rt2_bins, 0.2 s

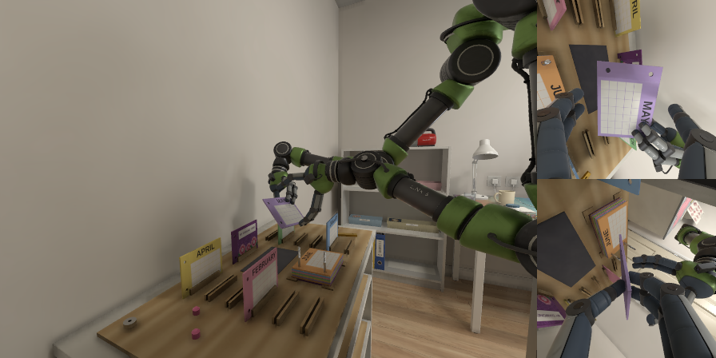R 578 -9 187, -58 66 -47, -68 -8 73, 0, tips 0 -8 145, 12 8 146, -12 7 147. L 528 66 200, 73 1 -68, 67 -19 72, 117, tips 0 68 146, 12 -66 147, -12 -66 147. Base. Camera 242 731 357, 48 -87 -11, -88 -48 -3

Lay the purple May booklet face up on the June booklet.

0 128 128 128 128 128 128 255 128 127 128 128 127 127 128 128 128 129 127 126 128 128 128 21 128 128 128 128 128 128 128 128 128 128 128 128
